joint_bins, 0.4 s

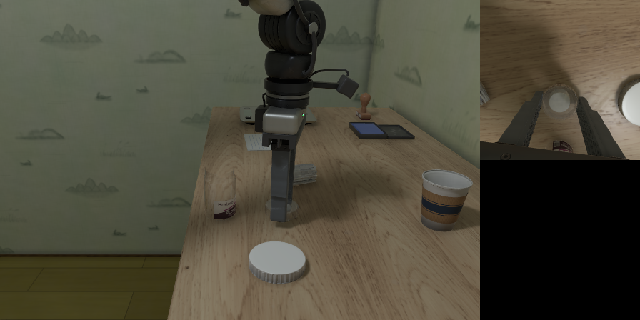R joints -43 58 2 84 -3 38 46, 428 393 25, 0 0 -100, 0 -100 0, 52. Torso joints 261. Camera 508 -186 329, -23 90 -37, 97 25 1

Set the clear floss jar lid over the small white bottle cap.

128 128 128 128 128 128 128 100 128
